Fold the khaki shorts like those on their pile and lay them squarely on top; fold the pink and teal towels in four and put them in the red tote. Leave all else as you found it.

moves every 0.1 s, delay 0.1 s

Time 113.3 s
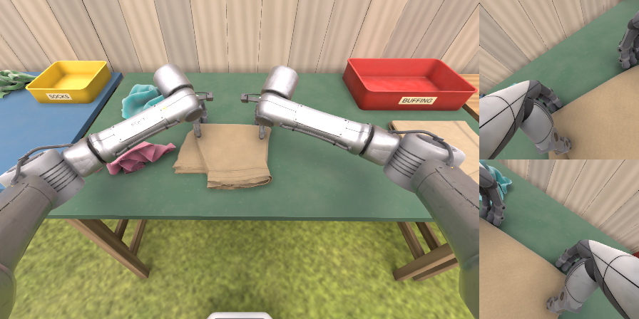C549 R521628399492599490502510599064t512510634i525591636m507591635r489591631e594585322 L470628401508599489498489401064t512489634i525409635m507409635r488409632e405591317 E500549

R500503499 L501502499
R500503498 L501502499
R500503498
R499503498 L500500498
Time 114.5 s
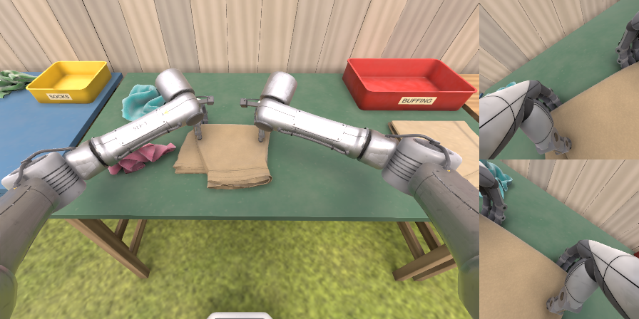C549 R520631399492599490502510600064t512511634i525591635m507591635r489591631e593587322 L470631401508599489498490401063t512489634i525409635m507410635r488409632e405593317 E500549

R500503498t500501499 Lt500501500
L500502498m500499501
Rm499500501
Lm500499501
R500503499
Lm500499501
Rt500503501i500498501m500499501r500498500 Lt500498500i500502500m500501500r500502500
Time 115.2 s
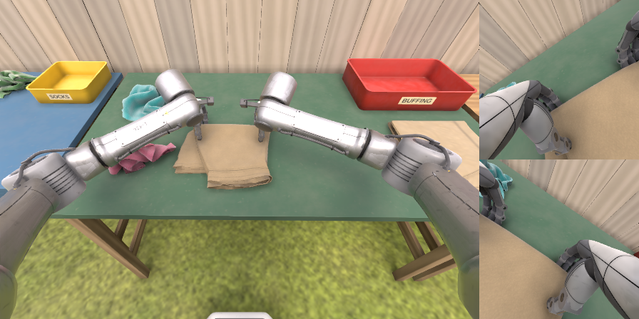C549 R520631399492599491502509600064t512511633i525591635m506591635r489591631e593587322 L470631401508599490498490401064t512489634i525409635m507409635r488409632e405593317 E500549

R500503499498500500500t501506501i500495501m500495501r500495500 Lt501495500i500505500m500505500r500505500
R500503499497500501500i500495500 L500502499498500500500i500505500
R500503497i500496499r500495500 L500502498t501495500i500505500r500505500
R500503496498500500500t501504500i500495500m500495500r500495500 L501502497498500500500t501496500i500505500m500504500r500505500
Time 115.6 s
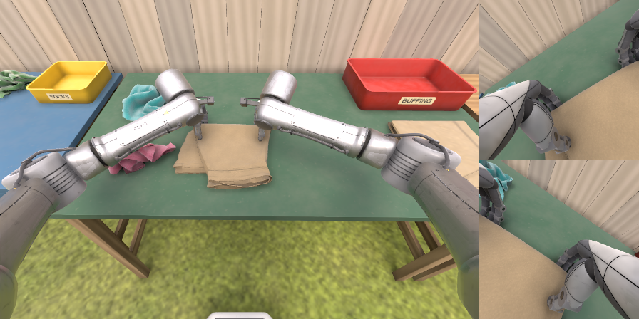C549 R520631399492599489502511599056t513515634i525585635m506588635r489586631e593587322 L470631401508599489498489401055t513485634i525415635m507413635r488414632e405593317 E500549

R500502495498500500500t501504500i500495500m500495500r500495500 L501502496498500500500t501496500i500505500m500504501r500505500
R500502495497500500500t501504500i500495500m500495500r500495500 L500502496498500500500t501496500i500505500m500504501r500505500
Rt501504500i500495500m500496500r500495500 L500501496498500500500t501496500i500505500m500504501r500505500
R500502496498500500500t501504500i500495500m500496501r500495500 L500502496497500500500t501496500i500505500m500504500r500506500
